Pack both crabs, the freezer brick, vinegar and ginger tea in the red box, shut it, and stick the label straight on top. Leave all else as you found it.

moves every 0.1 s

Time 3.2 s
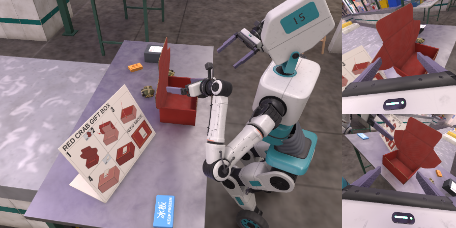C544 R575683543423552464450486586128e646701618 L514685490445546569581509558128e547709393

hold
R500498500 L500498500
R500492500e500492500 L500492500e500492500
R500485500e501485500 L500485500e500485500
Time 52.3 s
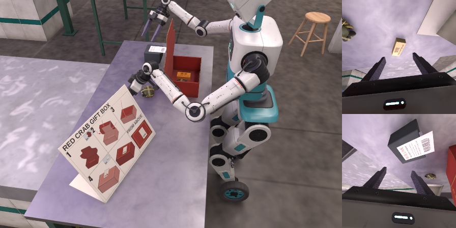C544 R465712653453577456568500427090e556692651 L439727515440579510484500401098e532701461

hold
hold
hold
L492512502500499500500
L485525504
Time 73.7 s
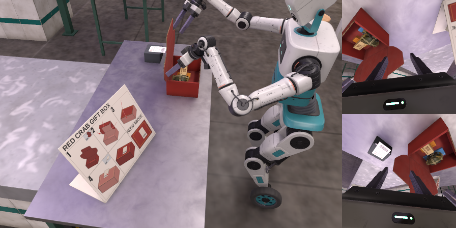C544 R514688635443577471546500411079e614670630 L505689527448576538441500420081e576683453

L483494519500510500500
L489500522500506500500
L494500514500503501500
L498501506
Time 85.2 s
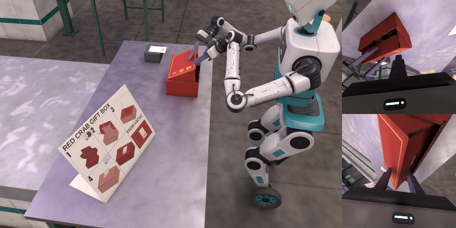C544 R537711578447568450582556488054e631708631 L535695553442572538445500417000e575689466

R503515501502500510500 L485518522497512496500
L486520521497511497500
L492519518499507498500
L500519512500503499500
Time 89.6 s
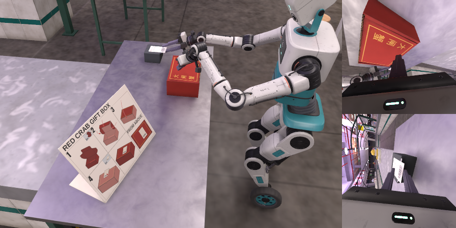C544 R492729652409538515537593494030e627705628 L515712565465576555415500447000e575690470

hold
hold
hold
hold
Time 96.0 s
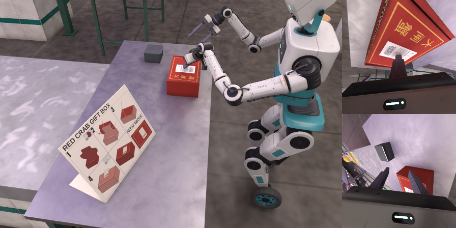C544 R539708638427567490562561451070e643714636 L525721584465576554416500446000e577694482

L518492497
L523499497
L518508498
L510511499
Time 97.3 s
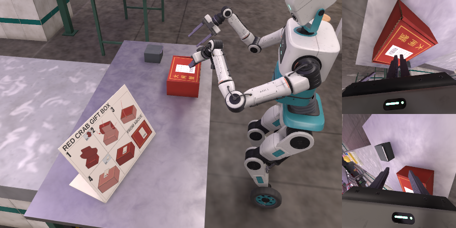C544 R539708637427567490562561451070e643714636 L533711569463576553418500442018e577694471

L498486442500494499540
L498488441499494499540
L498489443499494500540
L498491452500495500537
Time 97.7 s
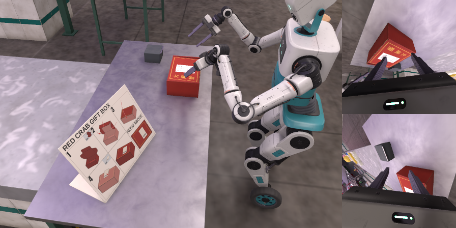C544 R539708637427567490562561451070e643714636 L533705544458576549424500435097e580693452

L498493464500496499523
L499496477499497499500
L499498487499498500500
L500499494
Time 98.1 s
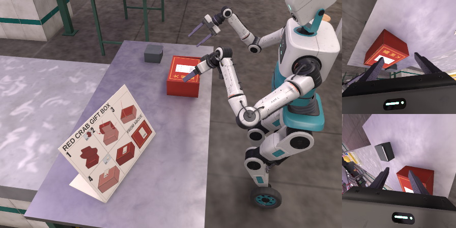C544 R539708637427567490562561451070e643714636 L532704535456576547426500432110e583692443

L500500498
hold
hold
hold
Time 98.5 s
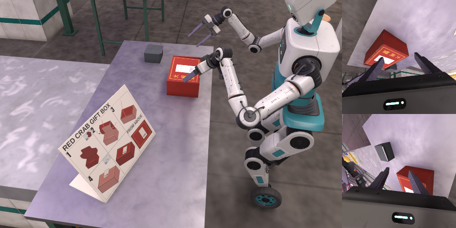C544 R539708637427567491562561451070e643714636 L532704535456576547426500432110e583692443

hold
hold
hold
hold
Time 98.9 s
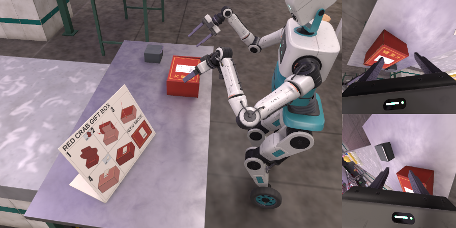C544 R539708637427567491562561451070e643714636 L532704535456576547426500432110e583692443

done
